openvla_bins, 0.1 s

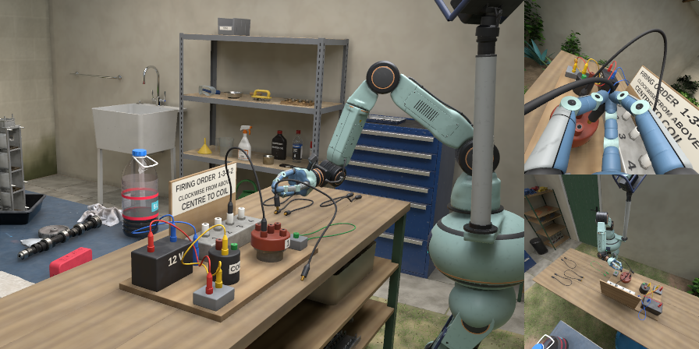R 44 42 1691, -73 18 -66, -68 -14 72, 0, tips 0 -14 147, 6 1 149, -4 1 148. Base. Camera 1491, 3 -97 -24

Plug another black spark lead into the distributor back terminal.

119 132 123 129 125 132 107 128 128 128 128 128 128 128 128 128 128 128 128
